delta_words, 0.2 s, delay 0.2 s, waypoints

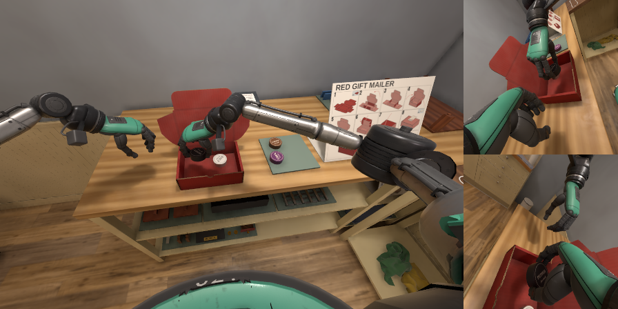R -113 419 376, -7 99 10, -99 -8 12, 48, tips 15 13 125, 24 74 125, 6 76 125, -10 43 56, -22 42 51. L -279 391 360, 0 100 1, -79 1 -61, 30, tips 15 -24 124, 21 -69 125, 4 -69 125, -12 -70 121, -28 -72 110. Base. Head -9 47. Camera 546, 0 75 66, 100 0 0

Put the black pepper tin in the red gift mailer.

R down 10 away 8 tipaway 0 close 15t501518497i499491499m499490498r500500500l500500500 L away 1 tipaway 1 tipleft 1 open 1t500501500i500500500m500500500r500500500l500500500 B500501500
